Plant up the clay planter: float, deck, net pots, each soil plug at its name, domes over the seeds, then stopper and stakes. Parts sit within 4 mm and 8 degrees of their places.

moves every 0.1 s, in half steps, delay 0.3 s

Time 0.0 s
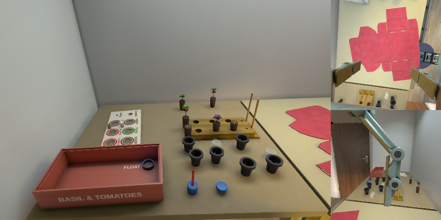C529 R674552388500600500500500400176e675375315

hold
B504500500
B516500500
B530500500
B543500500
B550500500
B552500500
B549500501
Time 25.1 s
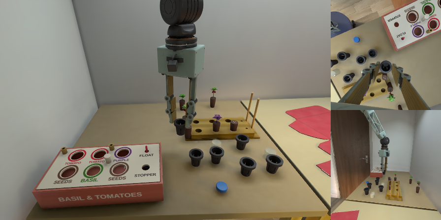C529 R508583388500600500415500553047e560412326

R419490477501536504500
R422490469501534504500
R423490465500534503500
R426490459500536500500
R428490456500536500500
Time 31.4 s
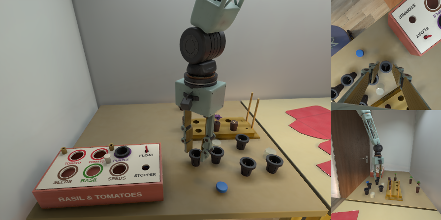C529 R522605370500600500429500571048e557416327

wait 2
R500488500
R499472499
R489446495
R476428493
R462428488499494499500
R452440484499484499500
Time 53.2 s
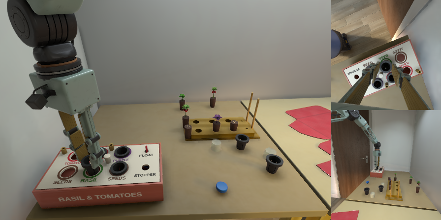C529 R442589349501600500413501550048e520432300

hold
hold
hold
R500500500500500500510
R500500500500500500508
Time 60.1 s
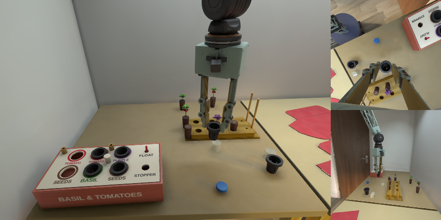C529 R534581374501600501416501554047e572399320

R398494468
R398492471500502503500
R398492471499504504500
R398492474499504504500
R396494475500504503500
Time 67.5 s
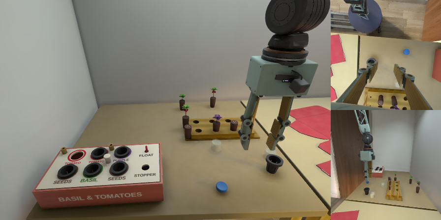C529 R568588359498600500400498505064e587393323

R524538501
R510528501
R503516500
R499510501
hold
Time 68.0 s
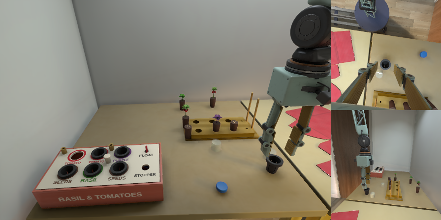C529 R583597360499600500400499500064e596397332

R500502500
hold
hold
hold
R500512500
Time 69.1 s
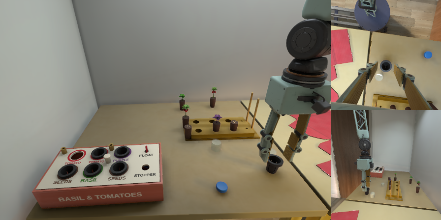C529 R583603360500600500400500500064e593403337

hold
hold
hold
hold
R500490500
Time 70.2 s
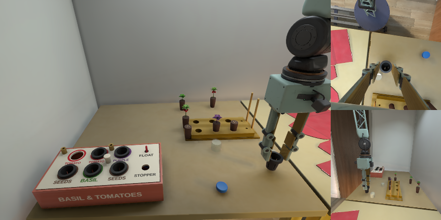C529 R581599360500600501400500499048e592400334

R392482493500484503500
R392482493500484503500
R391482495499484504500
R391482495499484504500
R392480496499484504500
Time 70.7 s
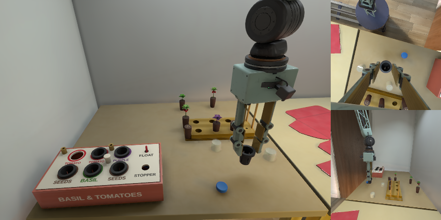C529 R555591358502600500401502486048e577397322

R391480498499484504500
R391482501499484504500
R391482501500484506500
R390480502501484504500
R391480503501486504500
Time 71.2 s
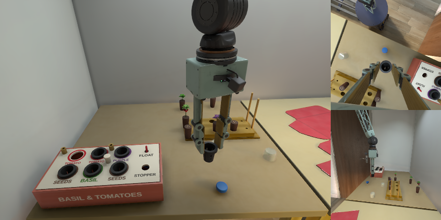C529 R525586357502600500404502471048e563399313

R391482503500486503500
R391482506499484504500
R393482508500484506500
R391482509501484504500
R393480510501484504500
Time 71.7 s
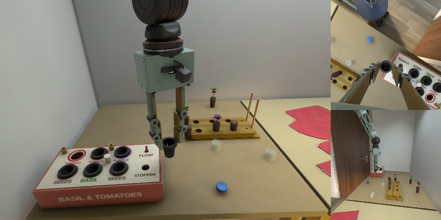C529 R496580357502600500409502458048e550404307

R391482512501484504500
R393482513501484504500
R391482515501484504500
R393484516501484504500
R393486519501484504500
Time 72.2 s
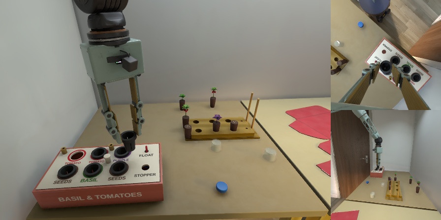C529 R466574359502600499417501444048e537415304

R394492520501484504500
R401512519501488504500
R413532516500492506500
R441546512
R468548508
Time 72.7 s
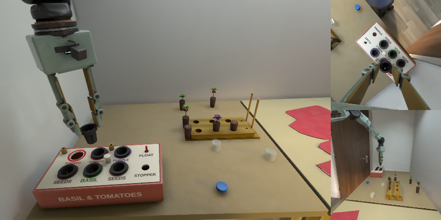C529 R437569363502600499427501432048e523433304

R487538504503500506500
R496526504
R500512503
R500508500
hold
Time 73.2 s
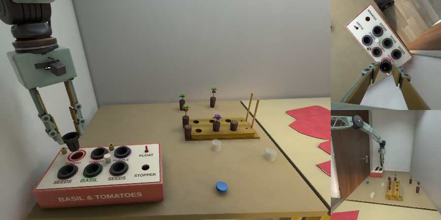C529 R423579366501600499429500429048e514452306

hold
hold
R501510501
R501522501
R500540500
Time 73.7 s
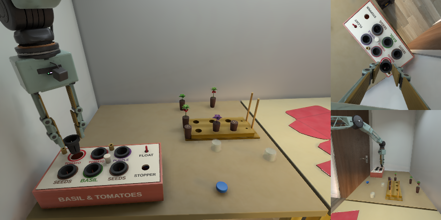C529 R423581366500600500429500429048e514452306

R500550500
R500552500
R500540500
R500528500
R500520500
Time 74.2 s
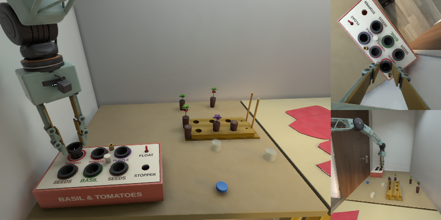C529 R423591366500600500429500429048e513456308

hold
hold
R500502500
hold
R500502500500500500510
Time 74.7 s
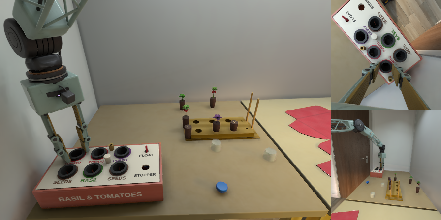C529 R423596366500600500429500429048e512460308

R500502500500500500508
hold
hold
R500496500
R500486500
R500472500
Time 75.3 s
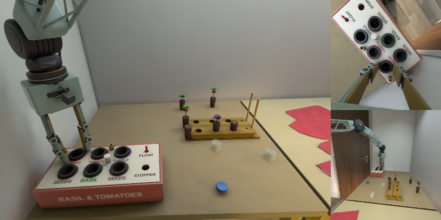C529 R423597366500600500429500429056e512460308

R503448500
R509428503500500500489
R526414505500502500500
R547418509499504499500
R574446516499508499500
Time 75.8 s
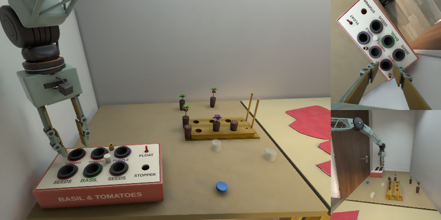C529 R423588366500600500429500429056e513456307

R595476519497514497500
R604502522497516497500
R602514524499516499500
R602522526500516497500
R604522531499516496500
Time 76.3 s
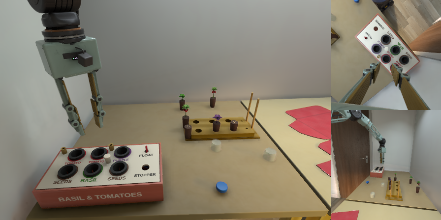C529 R441574370499600501424499435045e524434308

R600522535499516496500
R598524539499516496500
R597524541500516497500
R597524544500516497500
R594522546500514497500
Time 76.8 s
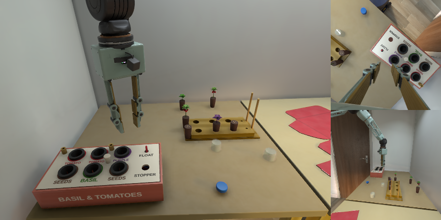C529 R469580378499600500415499448045e538423315

R594522549500514497500
R594524552500516497500
R591524552500516497500
R587522551500516497500
R580520549500514497500
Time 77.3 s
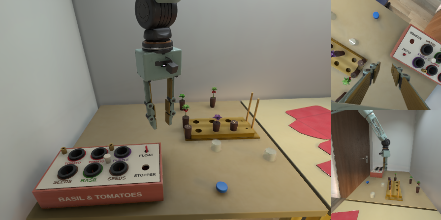C529 R495586390499600500408499461045e551420325

R566520541501512499500
R550520532501508499500
R530516518
R513516510503502497500
R503514503
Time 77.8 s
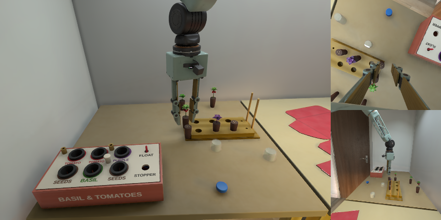C529 R516592403499600499404499473045e563422336

R500508500
hold
hold
hold
R500514503
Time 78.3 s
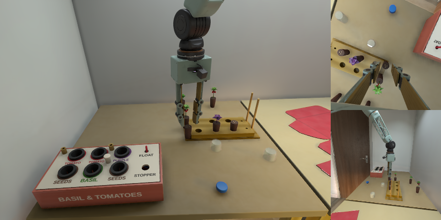C529 R519595405500600500403500474045e564424339

R499526504
R500530503
R500524500500500500482
R499514501
R499506501
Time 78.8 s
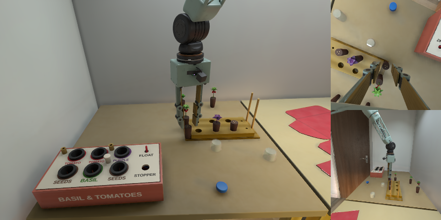C529 R519599406500600500403500474045e564426340

R500500500
hold
hold
hold
hold
R500488500
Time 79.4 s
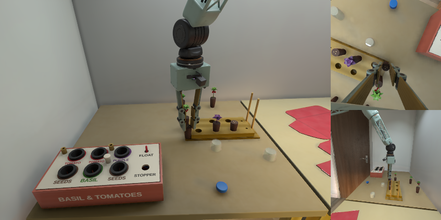C529 R519602406500600500403500474029e563429341

R500472500
R497444494
R493424487
R481416468
R468424447
R452446429
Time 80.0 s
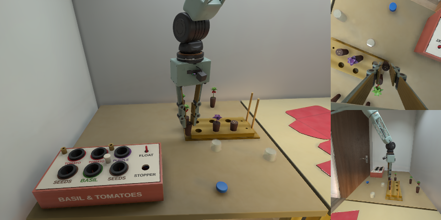C529 R519595405500600500403500474029e564424338

R445466416
R439480413
R436482413
R429484418
R425486422
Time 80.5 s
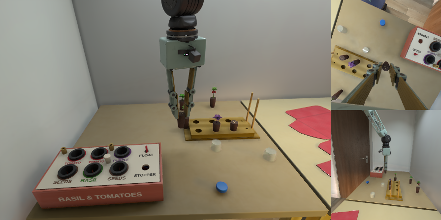C529 R509578390500600501403500474029e561410324

R418484427
R415484432
R413486438
R410488441
R414496445
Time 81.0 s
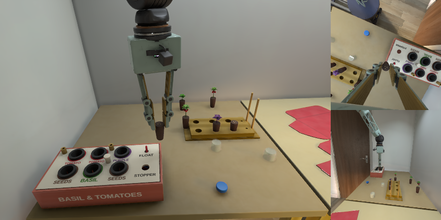C529 R489573368501600501403501474029e550406309

R420508453
R441524469
R466534481
R486530492
R494524497
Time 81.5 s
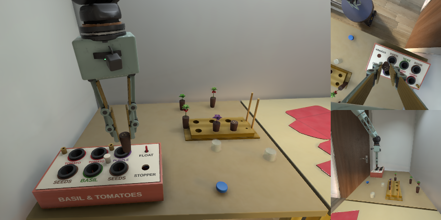C529 R466571352501600501403501475029e537410299

R497514500
R500506500
hold
hold
hold
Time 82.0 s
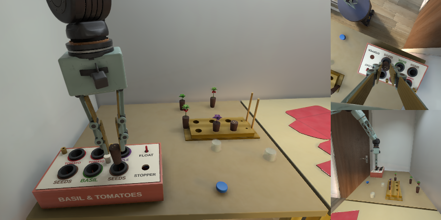C529 R461578350501600500403501474029e533415299

R500510500
R500524500
R500542500
R500554500
R500554500
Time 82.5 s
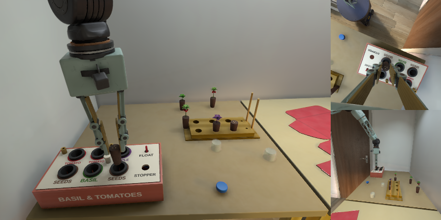C529 R461579350500600500403500474029e533415300

R500544500
R500530500
R500520500
R500510500
hold
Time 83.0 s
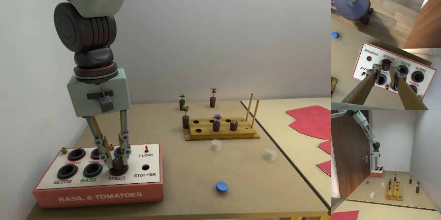C529 R461592350500600500403500474029e529423302

R500500500
hold
R500500500500500500510
hold
hold
hold
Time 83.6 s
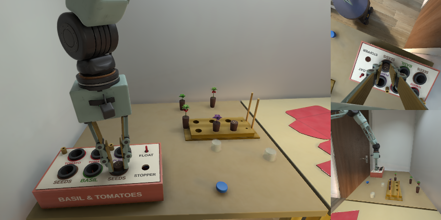C529 R461595350500600500403500474029e528425303

R500498500
R501488501
R506476503500500500513
R521464515
R543460530
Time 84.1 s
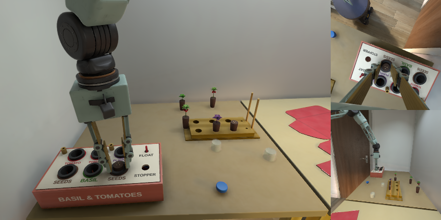C529 R461594350500600500403500474039e528425303

R569472547
R583488558
R587496562
R589498561
R589496561
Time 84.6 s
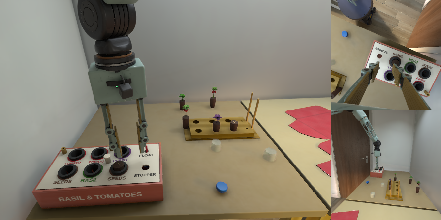C529 R472586357500600501403500474052e535417305

R587496562
R589498561
R590498562
R589498563
R589498561
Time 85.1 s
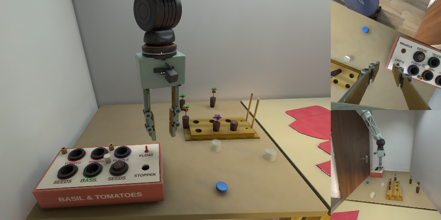C529 R496585374499600500403499474052e550413317

R589498561
R587496562
R587496562
R587498562
R585498559
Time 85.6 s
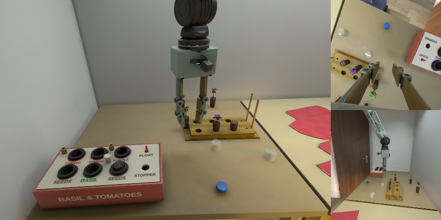C529 R521585391499600499403499474052e565411328

R579498554
R566500544
R549504533
R529510519
R514512511
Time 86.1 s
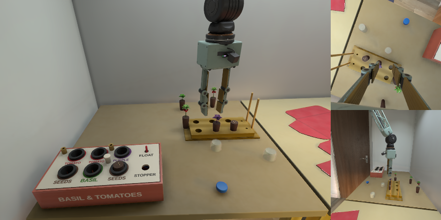C529 R544584407499600499403499474052e580411338

R504512504
R501508501
hold
R500500500500500500500
hold
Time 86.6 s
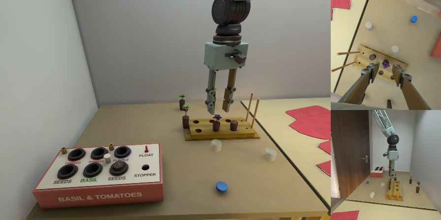C529 R550587411500600500403500474052e584413341

hold
R499508499500496500500
R499518499500490500500
R500534500500482500500
R500544500500478500500
R500546500500480500500
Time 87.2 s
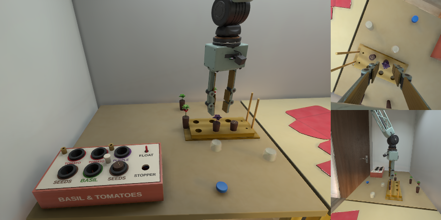C529 R550588411500600500404500472052e584414342

R500542500500484500500
R500532500501490501500
R500524500501496501479
R500512500
R500504500
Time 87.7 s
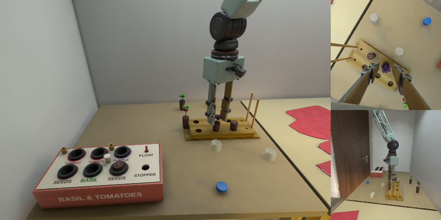C529 R550599411500600499410500456052e581421346

hold
hold
hold
hold
hold
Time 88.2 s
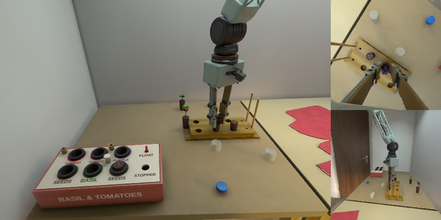C529 R550602411500600500411500455034e581423347

R500488500
R500474500
R493452499
R480442495
R452446487499488499500
R423462479499476499500
R403478473500468497500
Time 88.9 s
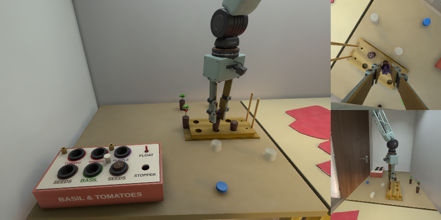C529 R548594411499600500410499455034e582419345

R399484469500466500500
R398486468500468503500
R399488464500468503500
R400486459500466503500
R403486456500468503500
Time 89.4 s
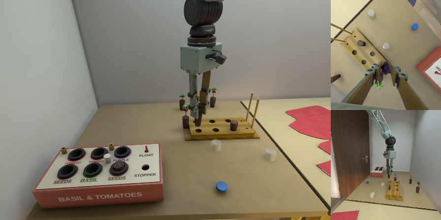C529 R526586404501600500424501435034e571416336

R404486455499468501500
R404488452499468501500
R406488448497466503500
R408486445499466504500
R410484446500468503500
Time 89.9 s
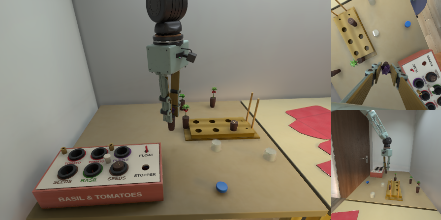C529 R499582393501600500448501415034e556417327

R411486445500468503500
R416488444499470501500
R423488445499472501500
R437492453499476501500
R453498465499482504500
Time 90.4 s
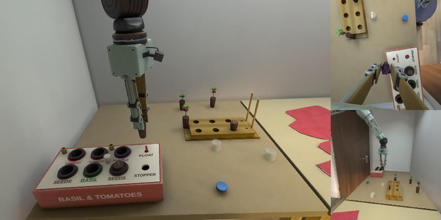C529 R474578378501600500477501403034e543419316

R471506478499490504500
R486510489
R496512496499500501500
R499508499
hold
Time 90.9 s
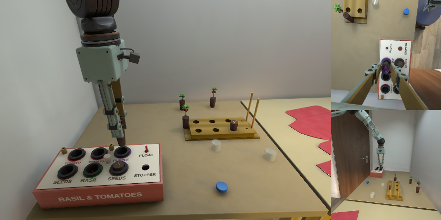C529 R461577368500600500494500400034e535422309

R500500500
hold
hold
R500510500
R501522501
R500542503
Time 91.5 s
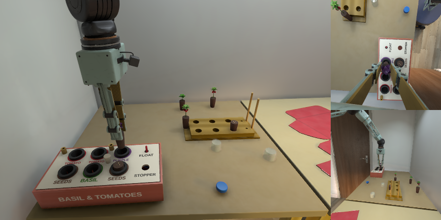C529 R460579367500600500493500400034e534423309

R500552500
R500554500
R500544500
R500530500
R500522500
